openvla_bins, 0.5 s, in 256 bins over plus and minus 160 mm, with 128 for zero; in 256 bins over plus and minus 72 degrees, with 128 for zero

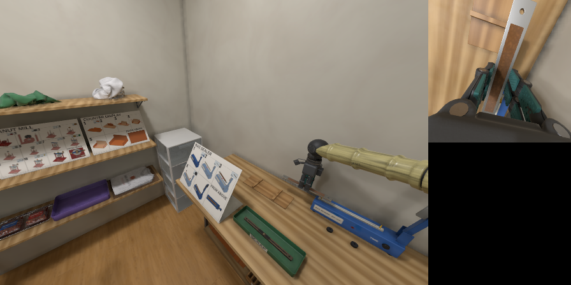R 506 235 791, 1 90 43, 75 -29 60, 31. Camera 688, 0 -90 -43

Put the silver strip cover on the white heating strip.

196 153 76 128 128 128 49
